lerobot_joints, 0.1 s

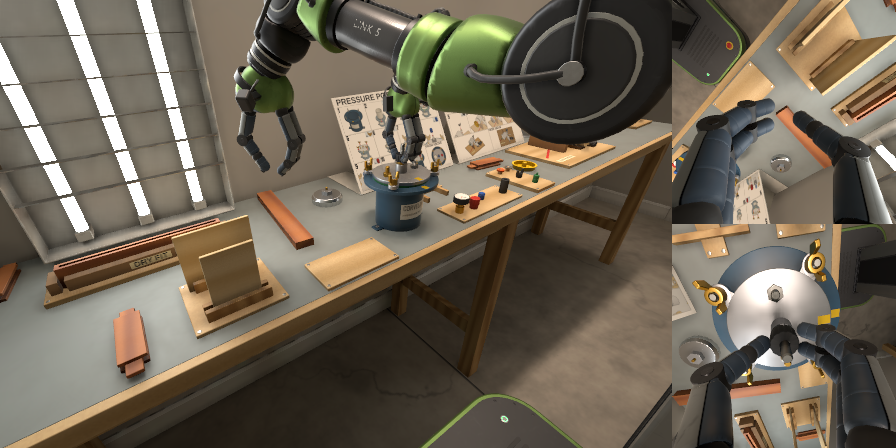R joints -31 8 88 -20 -68 -143, 500 0 180, -10 0 -99, -99 6 10, 28, tips 0 -23 145, 12 22 146, -12 22 147. L joints 11 -6 114 -20 -73 -149, 463 334 242, 0 0 -100, 75 67 0, 19, tips 0 18 145, 12 -18 147, -12 -17 147. Torso joints 835. Base. Camera -44 535 428, 73 -46 -50, -55 -83 -4
{"right_j1.pos": -31.2, "right_j2.pos": 7.9, "right_j3.pos": 88.2, "right_j4.pos": -20.3, "right_j5.pos": -68.3, "right_j6.pos": -142.6, "right_grip.pos": 22, "right_thumb_x.pos": 0.0, "right_thumb_y.pos": -23.1, "right_thumb_z.pos": 144.9, "right_index_x.pos": 11.5, "right_index_y.pos": 21.8, "right_index_z.pos": 146.3, "right_middle_x.pos": -11.5, "right_middle_y.pos": 21.7, "right_middle_z.pos": 146.5, "left_j1.pos": 11.2, "left_j2.pos": -6.2, "left_j3.pos": 113.7, "left_j4.pos": -20.1, "left_j5.pos": -72.6, "left_j6.pos": -149.5, "left_grip.pos": 15, "left_thumb_x.pos": 0.0, "left_thumb_y.pos": 18.1, "left_thumb_z.pos": 145.4, "left_index_x.pos": 11.5, "left_index_y.pos": -17.9, "left_index_z.pos": 146.7, "left_middle_x.pos": -11.5, "left_middle_y.pos": -17.4, "left_middle_z.pos": 146.9, "t1.pos": 835.0, "forward.pos": 0.0, "left.pos": 0.0, "turn_left.pos": 0.0}

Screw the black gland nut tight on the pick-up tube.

{"right_j1.pos": -29.3, "right_j2.pos": 6.4, "right_j3.pos": 89.9, "right_j4.pos": -10.0, "right_j5.pos": -62.5, "right_j6.pos": -162.5, "right_grip.pos": 16, "right_thumb_x.pos": 0.0, "right_thumb_y.pos": -20.3, "right_thumb_z.pos": 144.9, "right_index_x.pos": 11.5, "right_index_y.pos": 17.9, "right_index_z.pos": 146.3, "right_middle_x.pos": -11.5, "right_middle_y.pos": 16.8, "right_middle_z.pos": 146.5, "left_j1.pos": 11.2, "left_j2.pos": -6.2, "left_j3.pos": 113.7, "left_j4.pos": -20.1, "left_j5.pos": -72.6, "left_j6.pos": -149.5, "left_grip.pos": 15, "left_thumb_x.pos": 0.0, "left_thumb_y.pos": 18.0, "left_thumb_z.pos": 145.2, "left_index_x.pos": 11.5, "left_index_y.pos": -17.8, "left_index_z.pos": 146.7, "left_middle_x.pos": -11.5, "left_middle_y.pos": -17.3, "left_middle_z.pos": 146.9, "t1.pos": 835.0, "forward.pos": -0.1, "left.pos": 0.1, "turn_left.pos": 0.0}
